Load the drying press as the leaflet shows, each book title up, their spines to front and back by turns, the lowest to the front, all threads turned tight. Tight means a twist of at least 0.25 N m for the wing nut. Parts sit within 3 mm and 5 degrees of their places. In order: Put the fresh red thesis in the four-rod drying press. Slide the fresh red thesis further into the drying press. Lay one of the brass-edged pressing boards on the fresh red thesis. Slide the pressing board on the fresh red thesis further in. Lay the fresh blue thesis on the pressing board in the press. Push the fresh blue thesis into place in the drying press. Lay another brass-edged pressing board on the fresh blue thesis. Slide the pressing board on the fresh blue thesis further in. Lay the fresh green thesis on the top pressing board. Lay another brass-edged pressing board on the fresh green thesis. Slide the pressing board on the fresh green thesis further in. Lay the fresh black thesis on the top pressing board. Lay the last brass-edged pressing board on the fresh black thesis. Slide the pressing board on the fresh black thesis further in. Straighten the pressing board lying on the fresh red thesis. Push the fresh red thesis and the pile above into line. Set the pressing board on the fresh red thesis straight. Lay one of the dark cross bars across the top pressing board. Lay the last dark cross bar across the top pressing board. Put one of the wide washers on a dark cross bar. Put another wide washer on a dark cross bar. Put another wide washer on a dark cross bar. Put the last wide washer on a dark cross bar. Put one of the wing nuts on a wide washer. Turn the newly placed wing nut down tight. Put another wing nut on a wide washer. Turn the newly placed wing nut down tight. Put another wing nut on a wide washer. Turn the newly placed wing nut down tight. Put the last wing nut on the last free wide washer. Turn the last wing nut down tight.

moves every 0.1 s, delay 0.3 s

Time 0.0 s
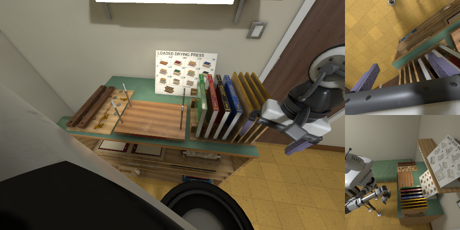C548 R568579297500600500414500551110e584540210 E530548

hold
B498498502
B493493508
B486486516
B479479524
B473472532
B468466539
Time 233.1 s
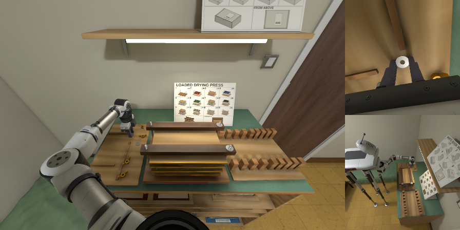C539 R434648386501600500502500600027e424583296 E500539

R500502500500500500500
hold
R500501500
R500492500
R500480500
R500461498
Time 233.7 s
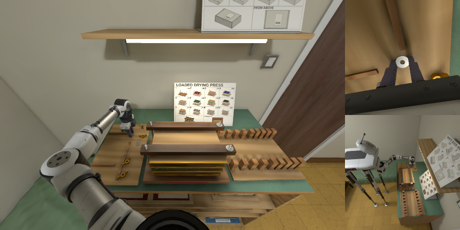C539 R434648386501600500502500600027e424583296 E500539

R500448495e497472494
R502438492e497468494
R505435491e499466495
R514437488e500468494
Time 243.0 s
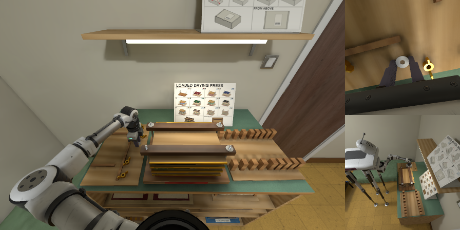C539 R448649368501600500503500600028e418585283 E500539

R497443499e500469500
R497434497e500464497
R499432492
R505434483
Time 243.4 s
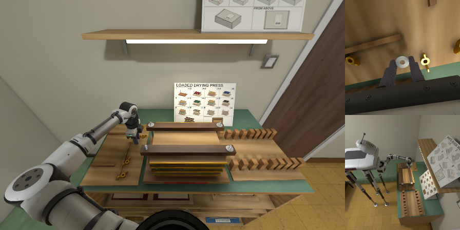C539 R448640368501600500503500600028e417581283 E500539

R512439472e499467484
R520446462e499456472
R526455454e500458468
R534471450e499473469
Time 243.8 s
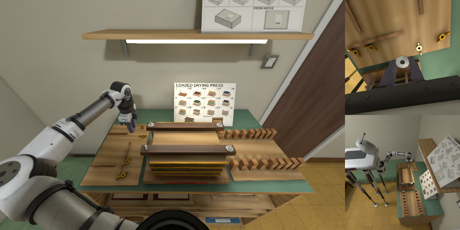C539 R448612364501600500503500600028e417567280 E500539

R540485449e498487474
R543498451e498493480
R541505455e499495485
R533507465
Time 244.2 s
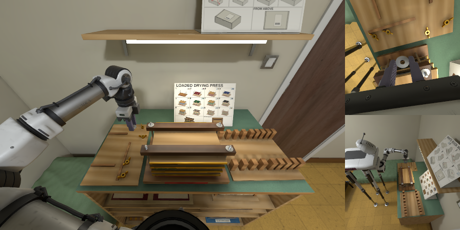C539 R458594347500600501503499600028e417552269 E500539

R523505476
R512503488
hold
R501501500
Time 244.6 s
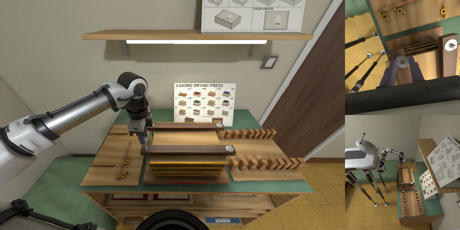C539 R474594330500600500504500600028e416550262 E500539

hold
hold
R499501500
R497502501
R496503501
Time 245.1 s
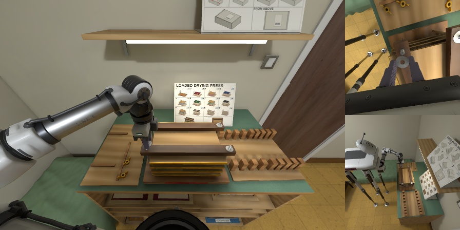C539 R477595326501600500503500600028e416550261 E500539

R495504501
R495504501
R496504501
R497504501
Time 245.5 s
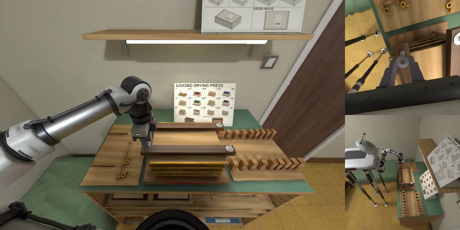C539 R476596327501600500503500600028e416551261 E500539

R498505501
R499505500
R500506500
R500506500
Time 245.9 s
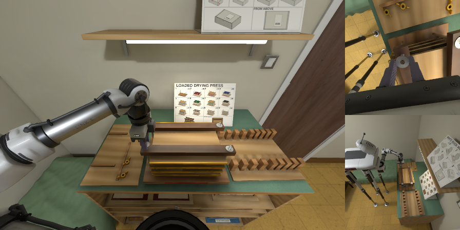C539 R474598327501600500503500600028e415552260 E500539

R500506500e500500499
R500506500
R500506500
R500506500
